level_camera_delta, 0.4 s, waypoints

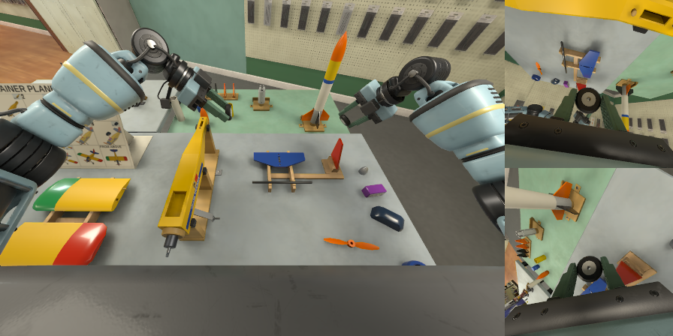R 330 362 489, -32 87 38, 62 50 -60, 44. L -80 292 426, 70 71 -1, 1 1 100, 44. Base. Head 0 53. Camera 524, 0 80 60, 100 0 0

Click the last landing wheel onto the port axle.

R447483473474525538490 L500500500500500500490 B500500500
